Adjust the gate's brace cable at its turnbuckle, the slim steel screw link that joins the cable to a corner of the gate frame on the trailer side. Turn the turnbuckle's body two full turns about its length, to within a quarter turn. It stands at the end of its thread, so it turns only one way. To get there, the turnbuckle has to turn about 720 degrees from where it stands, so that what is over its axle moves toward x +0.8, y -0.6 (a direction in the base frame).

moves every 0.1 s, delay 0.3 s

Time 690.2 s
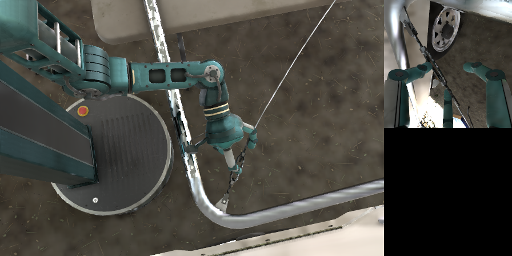C577 R530713284535583457509542590072t500456653i538522653m462522652e450649314

hold
hold
hold
hold
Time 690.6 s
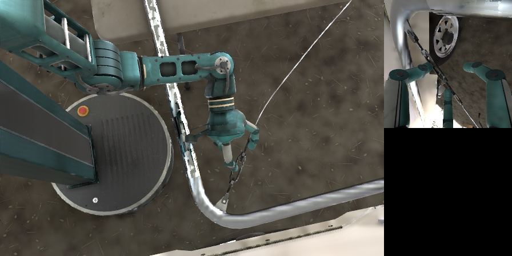C577 R530712284530583453518544588072t500456653i538522653m461522652e455648316

hold
hold
hold
hold
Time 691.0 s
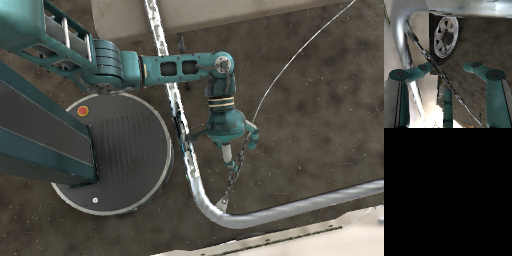C577 R530712284530583453518543588072t500456653i538522653m461522652e455648316

hold
hold
hold
hold
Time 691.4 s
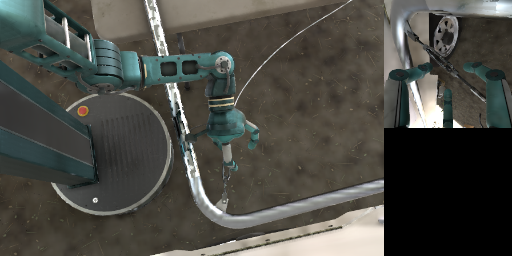C577 R529712284530583453518543588072t500456653i538522653m461522652e455648316

hold
hold
hold
hold
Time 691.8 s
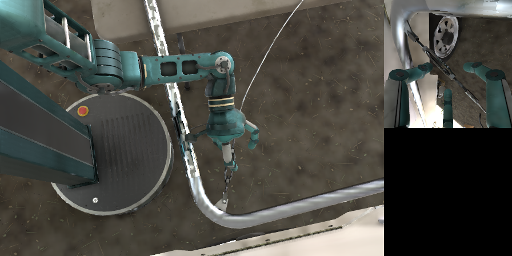C577 R529712284530583453518543588072t500456653i538522653m462522652e455648316

hold
hold
hold
hold
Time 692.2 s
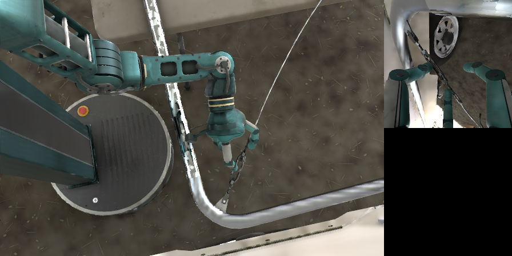C577 R530712284530583453518543588072t500456653i538522653m461522652e455648316

hold
hold
hold
hold
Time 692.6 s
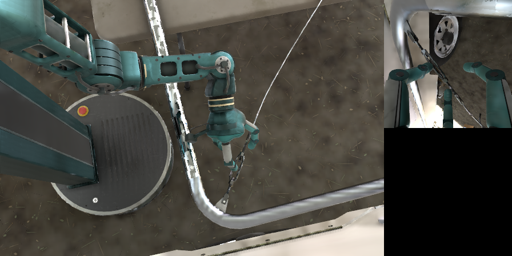C577 R530712284530583453518543588072t500456653i538522653m461522652e455648316

hold
hold
hold
hold
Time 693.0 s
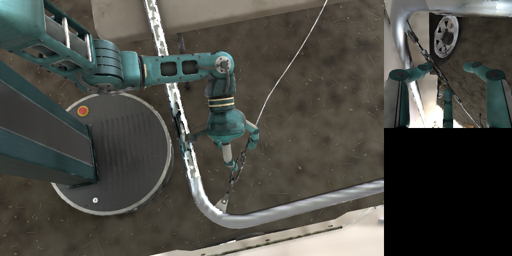C577 R530712284530583453518543588072t500456653i538522653m461523652e455648316

hold
hold
hold
hold
